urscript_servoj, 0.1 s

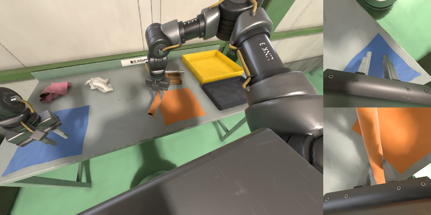R joints 113 21 -115 104 -69 17 30, 516 -166 93, 0 0 -100, -62 -78 0, 27. L joints 127 40 -127 130 -64 15 -161, 421 285 116, 0 0 -100, -42 91 0, 30. Torso joints 634. Base. Head -22 52. Camera 121 -28 523, 57 -23 -79, -37 -93 0
servoj([1.9641, 0.3688, -2.0061, 1.8173, -1.2015, 0.2910, 0.5261]) # right
rq_move(193) # right
servoj([2.2219, 0.6992, -2.2107, 2.2658, -1.1192, 0.2565, -2.8117]) # left
rq_move(186) # left
set_torso([0.634])
set_base([0.000, 0.000, 0.0000])
set_head([-0.3798, 0.9039])

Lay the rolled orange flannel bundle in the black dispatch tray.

servoj([1.9807, 0.4845, -2.0258, 1.8565, -1.2211, 0.2785, 0.5513]) # right
rq_move(255) # right
servoj([2.2232, 0.7007, -2.2107, 2.2696, -1.1195, 0.2548, -2.8098]) # left
rq_move(185) # left
set_base([0.000, 0.000, -0.0001])
